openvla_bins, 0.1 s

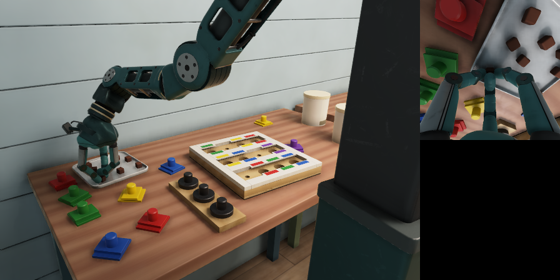R -273 92 819, 0 93 37, 75 -24 61, 11, tips 0 -16 152, 14 8 152, 8 -5 136. Base. Camera 411, 0 -93 -37

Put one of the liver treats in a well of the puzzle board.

132 122 126 128 130 129 0 128 128 128 128 128 128 128 128 128 128 128 128
